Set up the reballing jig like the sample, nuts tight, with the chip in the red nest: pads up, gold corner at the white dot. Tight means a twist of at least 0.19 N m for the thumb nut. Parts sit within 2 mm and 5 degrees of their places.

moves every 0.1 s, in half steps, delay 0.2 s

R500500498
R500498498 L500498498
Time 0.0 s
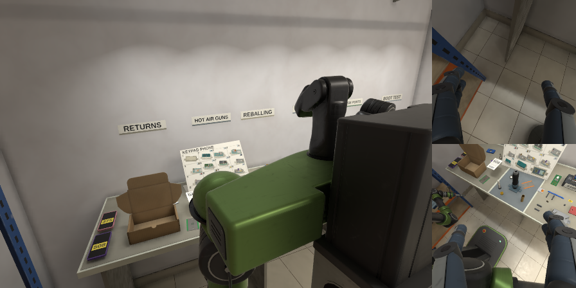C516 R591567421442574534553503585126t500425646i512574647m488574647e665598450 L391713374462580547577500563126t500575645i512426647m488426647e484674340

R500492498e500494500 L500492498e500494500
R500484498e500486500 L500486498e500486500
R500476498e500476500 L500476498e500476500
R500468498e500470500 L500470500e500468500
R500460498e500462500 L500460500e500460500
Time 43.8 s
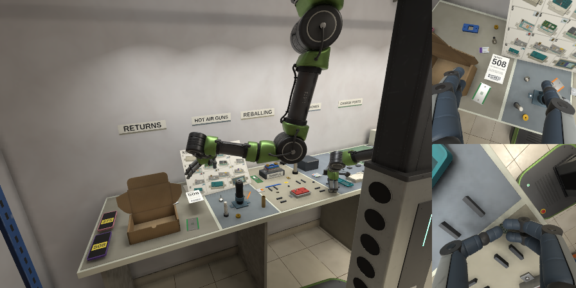C516 R659655508503600501470502404001t500490630i512505631m488510632e697555432 L476594470470580552586499551126t500575645i512426647m488426647e563555423

hold
Rt500500499
hold
Rm500497499
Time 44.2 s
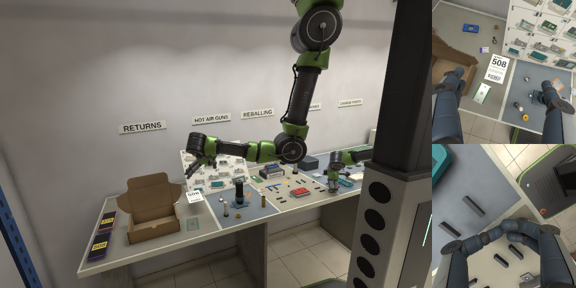C516 R659656508503600501470502404000t500490629i512504630m488510631e697555432 L476594470470580552586499551126t500575645i512426647m488426647e563555423

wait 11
R504502498 L500506498498504504500t500491500i500509500m500509500
R504498498 L498514498495510507500t500488500i500512500m500512500
R504486498 L496528496491518513500t500489500i500511500m500511500
R502474498500502500500 L493540495488526519500t500489499i500511499m500511499
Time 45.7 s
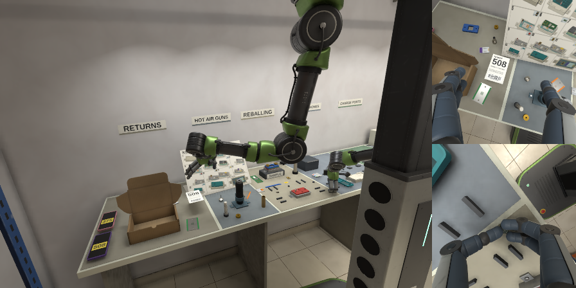C516 R659656508503600501470502404000t500490629i512504630m488510631e697555432 L476595470470580552587501549118t500568646i512433647m488433647e563555423

R496462500504510502500 L491548491484532524500t500489500i500511500m500511500
R492458501506520503500 L489550491480534526500t500489500i500511500m500511500
R486462503511530505500 L489548491480536524500t500488500i500512500m500512500
R482466504511538507500 L491546491478538524500t500488498i500512497m500512497
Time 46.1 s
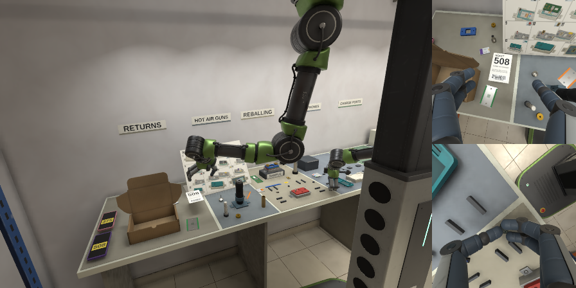C516 R659651508502600502466503406000t500489629i512504630m488510631e698554431 L474602469468580550593515534092t500555646i512446647m488446647e561555423

R474468505513544509500 L491544491478538522500t500489494i500512493m500512493
R468468503513546511500 L493540491478540520500t500488488i500513487m500513487
R464468502511548511500 L493534491478540520500t500493496i500502500m500502500
R460468498509548511500 L495528490478540518500t500490497i500506499m500506499
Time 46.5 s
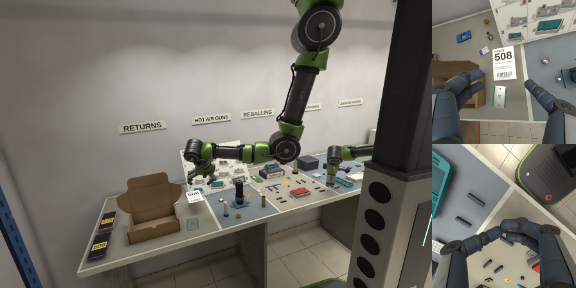C516 R655645509499600509445507417000t500489629i512504630m488510631e699554433 L472610468468582547595530511062t500541640i512462640m488462640e558554424

R455466494507548513500 L497526490477540516500t500497496i500501497m500501497
R453464493505548514500 L499522490477540514500t500493497i500507495m500507495
R453464491503548514500 L499520490477542514500t500488495i500510495m500510495
R453466491501548514500 L499516490477542512500t500502499i500498500m500498500
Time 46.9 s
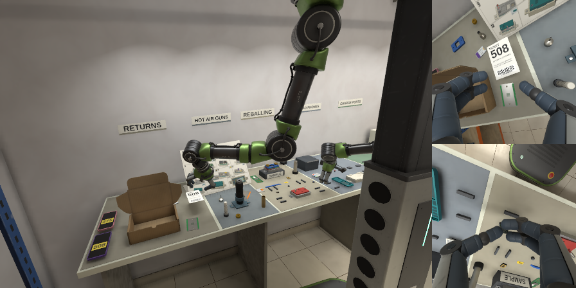C516 R647640509495599515424506435000t500489629i512504630m488510631e698555437 L471615466471585544591539484049t500533635i512467637m488467637e556554426

R453468491501548514500 L501514490477544510500t500498498i500501499m500501499
R455474488499548512500 L501512490477544510500t500508498i500495497m500495497
R453480491497548512500 L501510490479544510500t500499496i500492511m500492511
R453486491497548512500 L501510490479544508500t500494495i500497510m500497510
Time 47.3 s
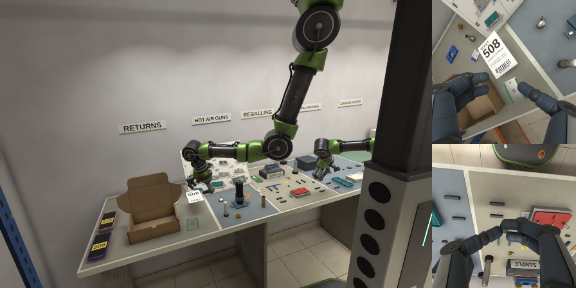C516 R639634508492598518409501458000t500489629i512504630m488510631e694556441 L471618465476588540581541458044t500530633i512469635m488469635e553553428

R453492493497548512500 L501508488481544508500t500503500i500500497m500500497
R453498493497548512500 L501508490480544506500i500502491m500502491
R455506494495548513500 L503506490482544506500t500507502i500499492m500499492
R453510497495548513500 L503506490482546506500i500499496m500499496
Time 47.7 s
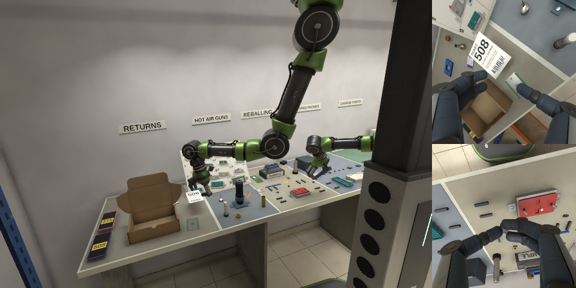C516 R631633507491598519401494485000t500489629i512504630m488510631e688556445 L471620463481592535565539435047t500531631i512467637m488467637e552552429

R455514496493550511500 L503506490482546506500
R455516496493550511500 L501506490484546506500
R457514496493550509500 L499508490484546506500
R459514496493548509500 L501508490486548503500
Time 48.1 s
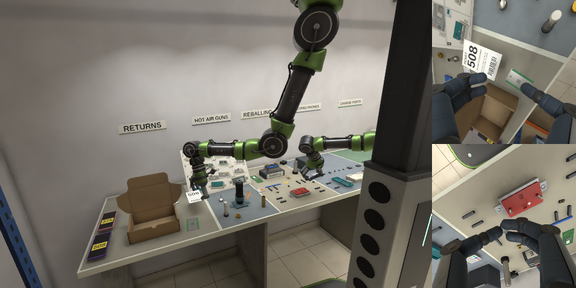C516 R623635506490598519402487513000t500489629i512504630m488510631e681556451 L471621462487594530544533417051t500535631i512466633m488466633e552552430

R461512496493548507500 L501508490486548503500
R463510494490548505500 L501508490486548503500
R467508493490548503500 L499510490486546503500
R471506493490548501500 L499512490488548505500
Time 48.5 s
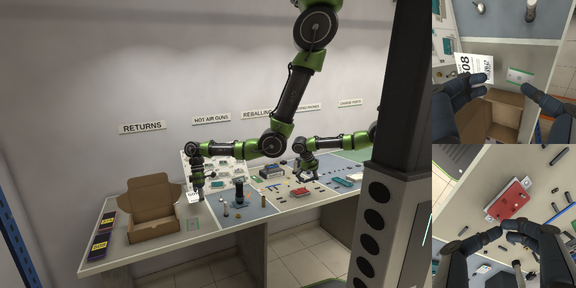C516 R616637506492598518410485540000t500489629i512504630m488510631e673555455 L471623460493596526519527405051t500535631i512466633m488466633e551552431

R477506492490550497500 L499512490490548505500
R483506492489548495500 L499514490490548505500
R489510493489546495500 L499514490490548503500
R495518494491540495500 L499516490490548503500
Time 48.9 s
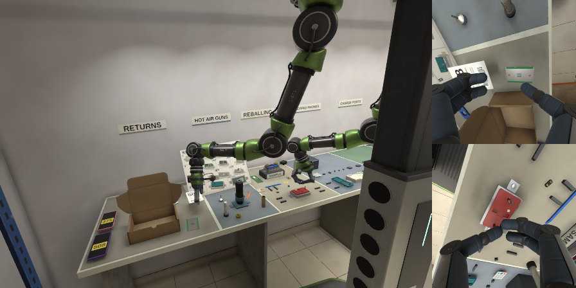C516 R612639504497599514424489564000t500489629i512504630m488510631e667554460 L470625459497598521492521402051t500535631i512466633m488466633e553552431

R502530496494530497500 L499516490492548503500
R504538498496520498500 L499516490492548505500
R504540498 L499518492492548505500
R502532498 L499518492492550505500
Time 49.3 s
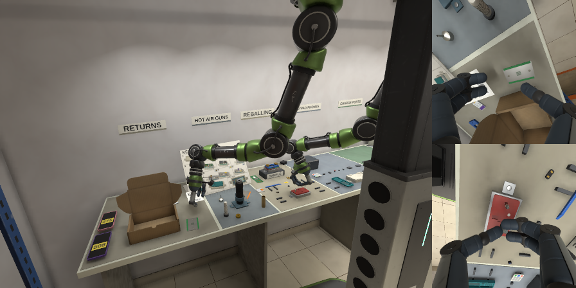C516 R611643504502599510438493578000t500489629i512504630m488510631e663552464 L470628457500599516465515408051t500535631i512466633m488466633e554553431

L499518492494550503500
R502508498 L499518492494548503500
L501518492494548503500
L501518492496548502500
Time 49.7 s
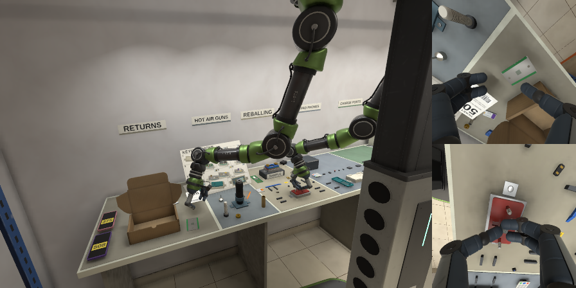C516 R611647504502600510440494579000t500489629i512504630m488510631e661551466 L469632456503599512440511421051t500535631i512466633m488466633e556553430

L501516494496550502500
L501516494496550500500
L501514494496550500500
L503516494496548500500
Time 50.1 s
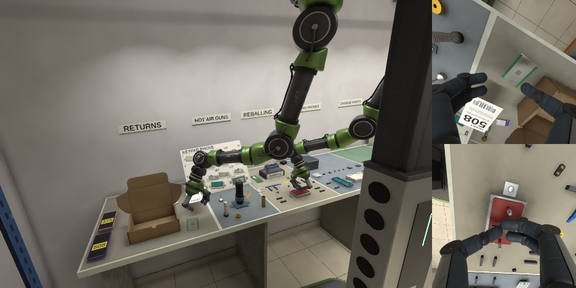C516 R611647504502600510439494579000t500489629i512504630m488510631e661551466 L469635455505600508420509440051t500535631i512466633m488466633e557554429

L503516494498548500500
L504516496498548498500
L504518496498544498500
L504520496498538498500
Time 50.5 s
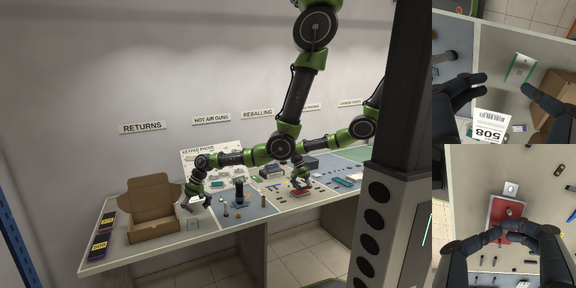C516 R611647504502600510439494579000t500489629i512504630m488510631e661551466 L469638454507600504407509464051t500535631i512466633m488466633e559554428

L504520498498528500500
L502516498500516500500
L502510498500508500500
hold
